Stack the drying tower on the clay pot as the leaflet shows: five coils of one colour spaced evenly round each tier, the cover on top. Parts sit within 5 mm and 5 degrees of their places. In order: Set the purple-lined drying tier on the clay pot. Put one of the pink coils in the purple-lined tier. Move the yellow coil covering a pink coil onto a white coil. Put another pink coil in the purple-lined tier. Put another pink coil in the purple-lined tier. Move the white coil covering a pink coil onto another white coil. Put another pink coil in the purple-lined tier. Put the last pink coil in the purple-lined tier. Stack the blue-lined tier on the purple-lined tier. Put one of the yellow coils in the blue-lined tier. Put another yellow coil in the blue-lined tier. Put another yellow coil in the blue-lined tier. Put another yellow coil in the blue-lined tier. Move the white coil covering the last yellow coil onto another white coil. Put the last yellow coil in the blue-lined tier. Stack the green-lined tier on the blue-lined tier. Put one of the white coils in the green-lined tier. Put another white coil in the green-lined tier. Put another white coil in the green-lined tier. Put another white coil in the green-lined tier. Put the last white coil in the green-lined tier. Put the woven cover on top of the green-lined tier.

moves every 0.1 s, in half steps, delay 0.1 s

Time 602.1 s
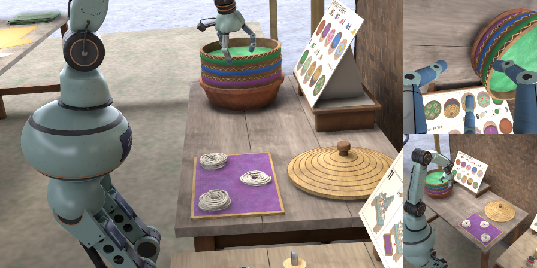C523 R518613681513596525543472586088t500448647i545526647m455525647e441503647

R484514417493536504500
R486518415494536506500
R486520415494536506500
R486524415493536504500
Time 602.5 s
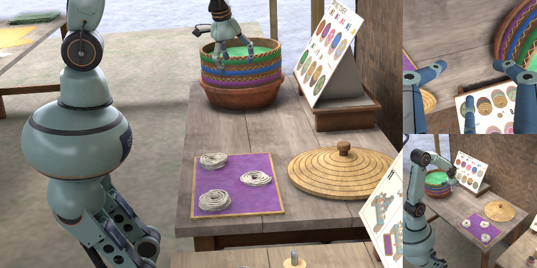C523 R515616662515597518566477571089t500448647i545526647m455526647e437501643

R484526414494536506500
R484528414494536506500
R486528412494536506500
R484530411494534506500
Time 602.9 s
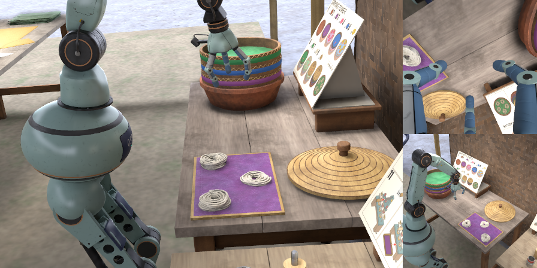C523 R512622643515598510584482551089t500448647i545526647m455526647e437501640

R484530408496536507500
R484530408496536507500
R486532407496536507500
R484534402497536506500
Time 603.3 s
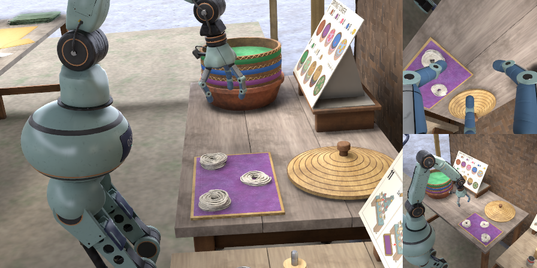C523 R508628622512599504595487527089t500448647i545526647m455526647e441503635

R484534400497534506500
R484534402499534507500
R484534402499534507500
R484536400497532506500
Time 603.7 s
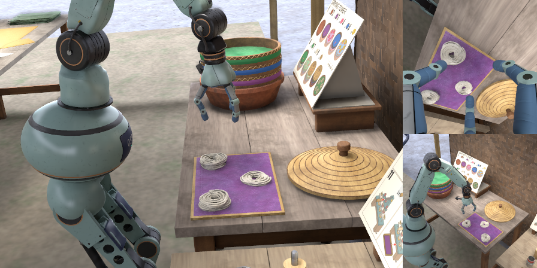C523 R505636601508600501600492501089t500448647i545526647m455526647e448507627

R483536398497530506500
R484536400500528506500
R484536400500528506500
R484536400499526504500
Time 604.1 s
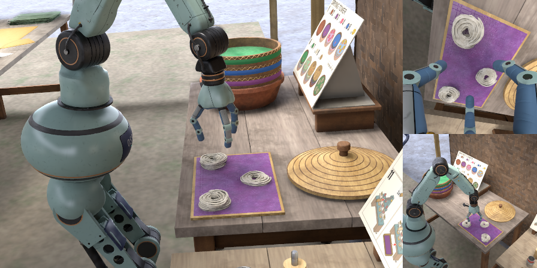C523 R501644578504600500598496479089t500448647i545526647m455526647e454513615

R484534400499524504500
R484534402499522504500
R484534405500518503500
R487530417
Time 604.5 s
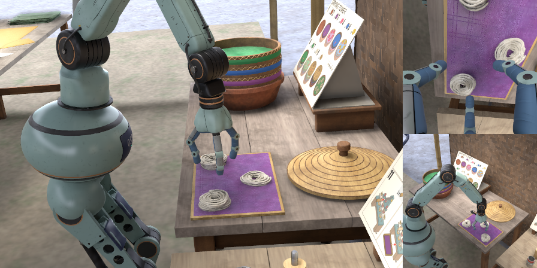C523 R498651557500600500592500461089t500448647i545526647m455526647e458522601

R487526431
R492518449
R496512467
R499506484
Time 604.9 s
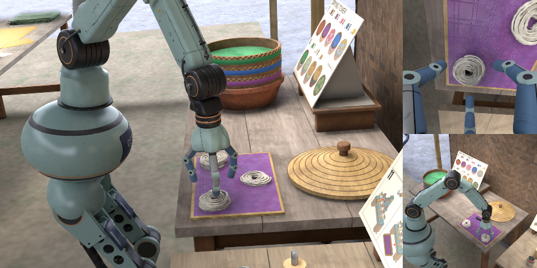C523 R496656543500600501591500460089t500448647i545526647m455526647e459530591

R499502496499502501500
hold
hold
R501516501
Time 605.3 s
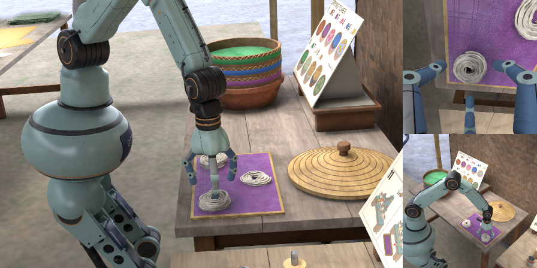C523 R495657542500600500591500459089t500448647i545526647m455526647e459531590

R501532501
R501538501
R500534500t500504500i496498500m504498500
R500522500t500510499i488493499m512493499
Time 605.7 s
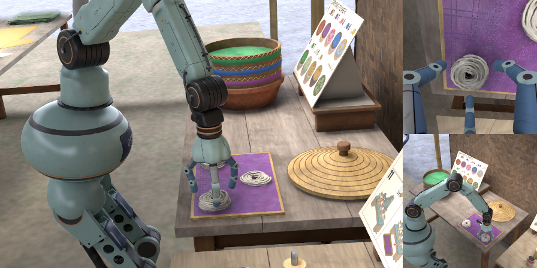C523 R496663542499600500591501459089t500448647i545526647m455526647e461534588

R500512500t500504500i497498500m503498500
Rt500512499i486492498m514492498
R500502500t500499500i503502500m498500500
Rt500505499i494497499m506496499
Rt500517497i479488494m521487495
Rt500528493i466480487m534480488
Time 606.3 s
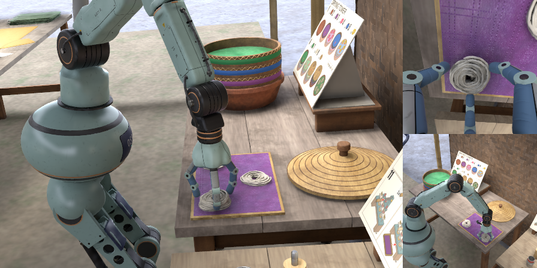C523 R495666542500600500591500459075t500454646i538522646m460524646e462536587

Rt500530492i465479485m536478486
Rt500525493i470483488m531481488
Rt500519496i476487492m524485493
R500498500t500513498i482491496m518490496
R500486500t500509499i487493497m513493497
R500472503t500506499i490495498m510495498
R501458516t500505499i491496498m509496498
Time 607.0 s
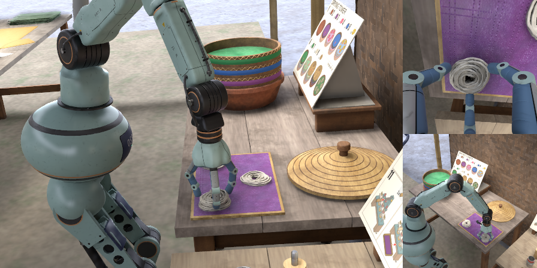C523 R495665542500600500591500459071t500456646i537521646m462522646e461536587

R503448531t500506499
R503446557t500509499i488494498m513493498
R504446578t500513498i484492496m517491497
R507452589t500514498i483491496m518490496
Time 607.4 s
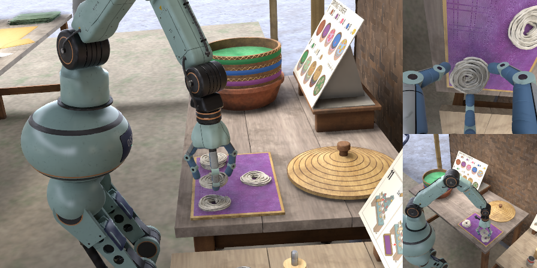C523 R496654549500600500591500459073t500455646i537521646m461523646e458527595

R507456595t500513498
R506460596t500511498i484492496m516490497
R506460599t500510498i486493497m514491497
R507462600t500508499i488494498m512493498
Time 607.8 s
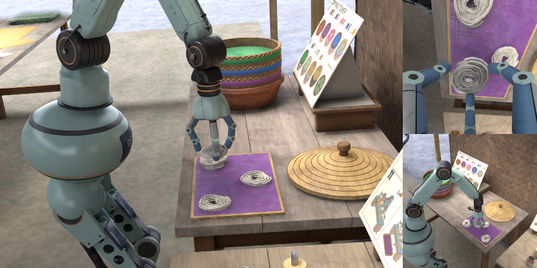C523 R497644569500600499591500459072t500456646i537521646m462523646e455516609

R508462599
R507464598i489495498m511494498
R507466598m512493498
R507466600i488494498
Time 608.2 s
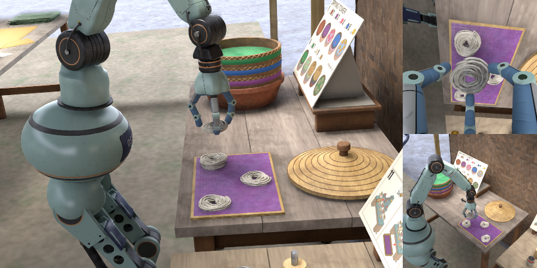C523 R498636591500600499591500459072t500455647i537521646m461523646e449508622

R508466602
R507470600
R508470602
R508470602
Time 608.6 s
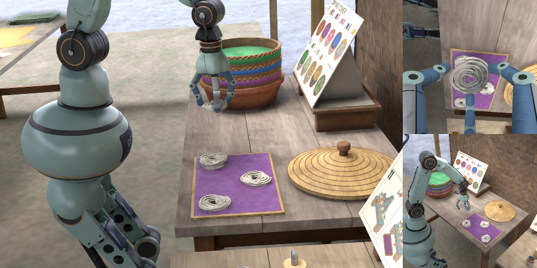C523 R500628613500600499591500459073t500455647i537522646m461523646e442503633

R508470599
R508472599
R510472603
R508476602
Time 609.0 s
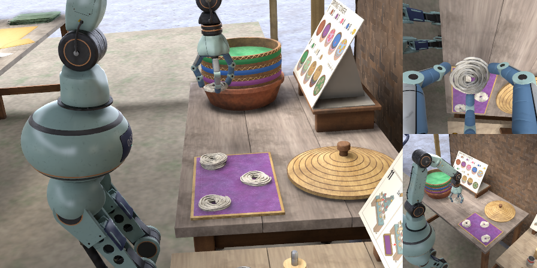C523 R501622635500600499591500459073t500455647i537522647m461523646e436501639

R508476605
R510478606
R510480606
R510482603
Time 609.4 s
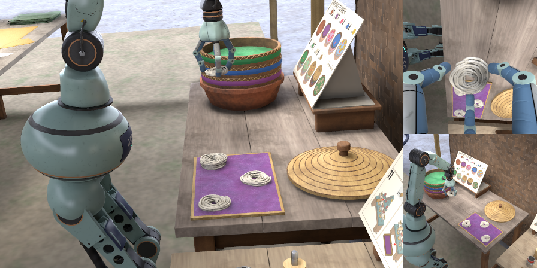C523 R502617658500600499591500459073t500455647i537522647m461523646e435500644

R510484606
R508486605
R510490606
R511494605
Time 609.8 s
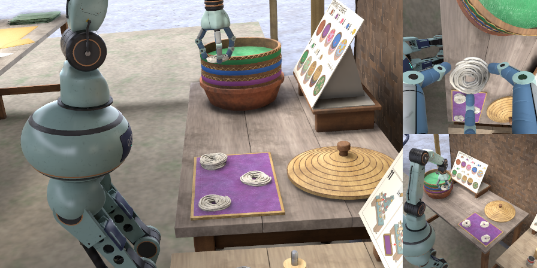C523 R504613681500600499591500459073t500455647i537522647m461523646e438502650

R510496606
R508500605
R508502602
R508504588
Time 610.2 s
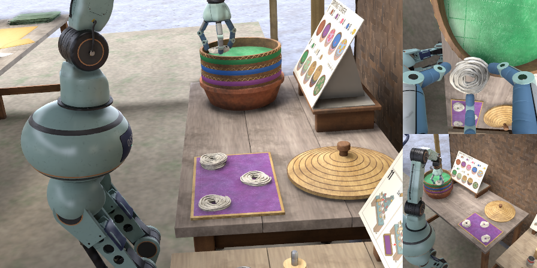C523 R505612704500600499591500459073t500455647i537522647m461523646e444506659

R507506572
R504506552
R503506534
R503502517
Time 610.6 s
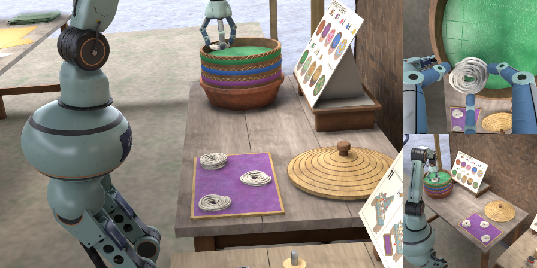C523 R507613720499600499591500459070t500455647i533520646m463525646e449511668

R500500506t500506499i498498499m506492499
Rt500504499i501500500m504493499
Rt500503499i503501500m502494499
R501504499t500502500i504503501m500495500
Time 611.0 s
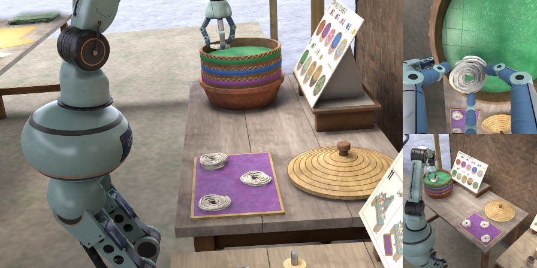C523 R507613722500600500591500459069t500454647i532519646m463525646e450511669

R507524501t500503500i502501500m502495500
R510544504t500507499i496498499m506492499
R508552503t500512498i489494497m513489497
R503546500t500516497i485491496m518486495
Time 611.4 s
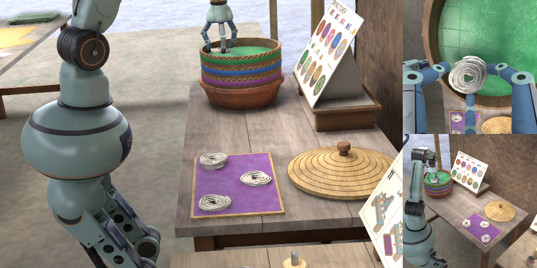C523 R508618723500600500591500459072t500453647i533520646m461524647e452513671

R500532500t500514498i490494497m515487496
R500520500t500509499i494496498m510491498
Rt500503500i498499500m504498500
Rt500499500i501501501m499501500
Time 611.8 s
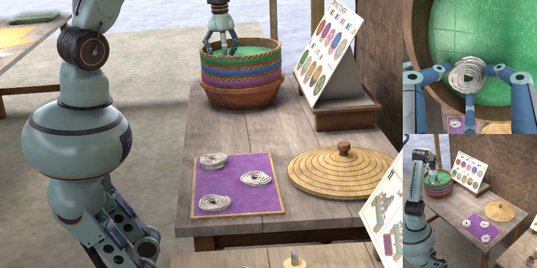C523 R508625723500600501591500459069t500454646i531518645m461523646e454515673

Rt500497500i503502501m498502500
Rt500496500i505503502m496502500
Rt500496500i513507503m496502500
Rt500498500i516509503m498500500
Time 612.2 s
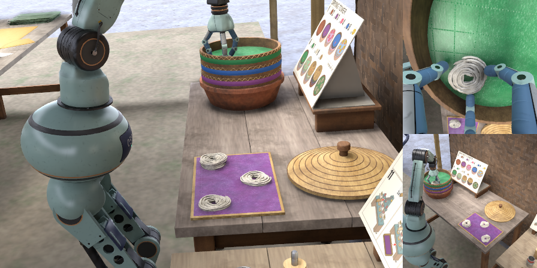C523 R508625723501600501591500459074t500450647i531518644m458525647e454515672

Rt500501500i516509502m500499500
R500500500t500502500i507504500
R500486500i499499500
R500472500t500499500i498499500m498501500
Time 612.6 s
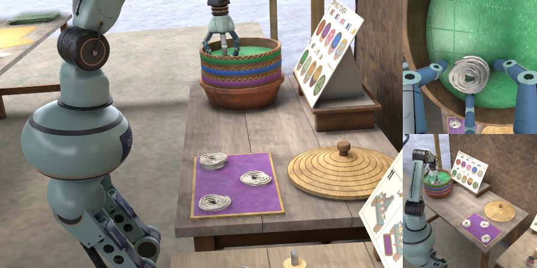C523 R508626723500600500591500459088t500449647i547528647m456525647e454516673

R499458499t500498500
R499450499
R500456500
R500470500
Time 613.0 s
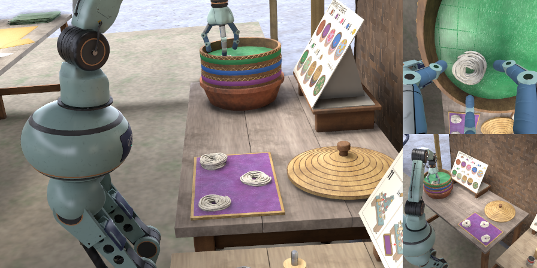C523 R508618723500600500591500459089t500448647i546527647m455526647e452513671

R500484500
hold
hold
hold
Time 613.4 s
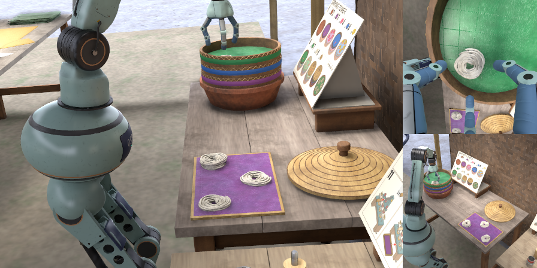C523 R508613723500600500591500459089t500448647i546527647m455526647e450512670

R499498487500498500500
R497496469
R496494445500498500500
R493492425500496500500
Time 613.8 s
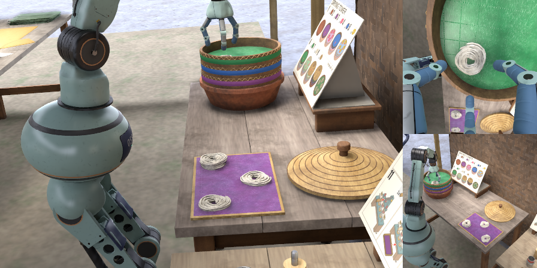C523 R508613718500600500592500460089t500448647i546527647m455526647e450511668

R493492408500494500500
R490494397499494499500
R490496394497494500500
R490498391499494501500
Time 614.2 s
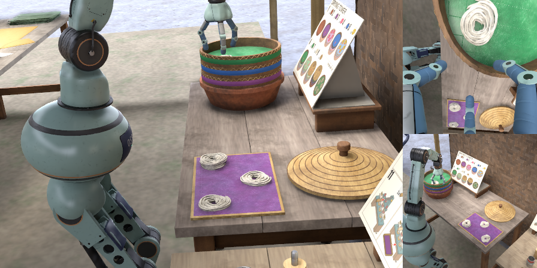C523 R506611697501600501593500464089t500448647i546527647m455526647e444505657

R493504391499492501500
R493510391497492500500
R492514395497492500500
R490520394500492500500
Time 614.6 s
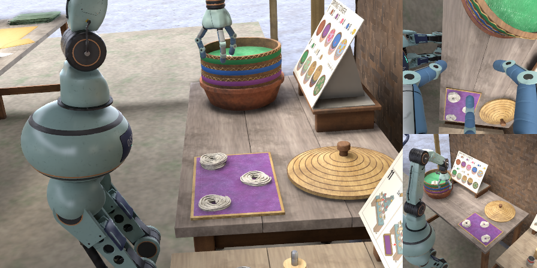C523 R505613674500600500595500469089t500448647i546527647m455526647e438501648

R492526395500492500500
R492530395497492500500
R493532397497492500500
R492534398497492500500
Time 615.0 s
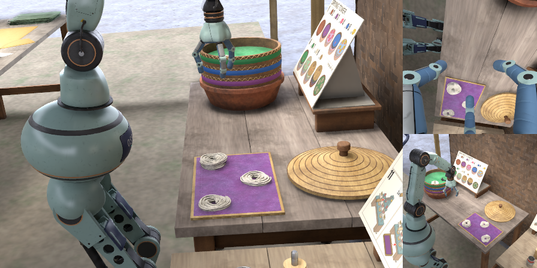C523 R503618651500600501597500475089t500448647i546527647m455526647e435500643

R492536398497492500500
R493538397497490500500
R493538397497490500500
R494538398497492500500
